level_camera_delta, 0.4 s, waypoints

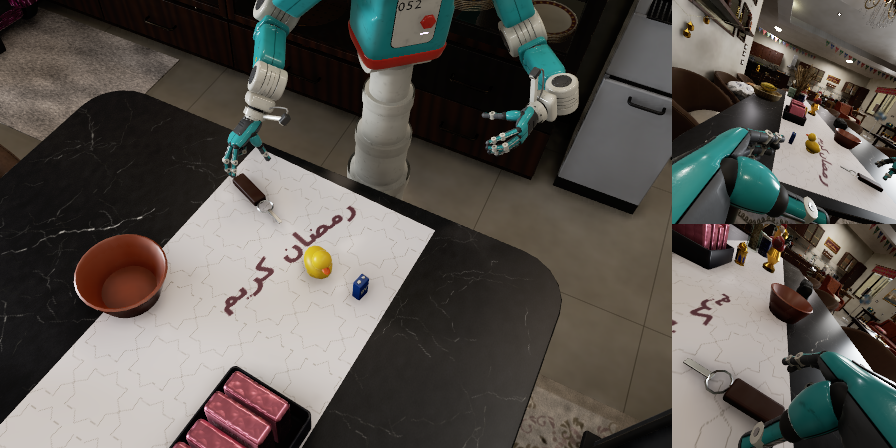R -143 915 810, 17 93 -32, -84 -3 -55, 63, tips 10 -8 81, 16 69 82, 4 70 83, -6 26 44, -14 26 40. L 299 822 824, -97 25 4, 5 3 100, 63, tips 10 8 81, 14 -69 82, 3 -70 83, -8 -70 80, -19 -69 68. Camera 1758, 2 81 59, 100 -2 0

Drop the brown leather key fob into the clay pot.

R492499505497511494500t500500500m499500500r500500501l500500500 L500500500500500500500
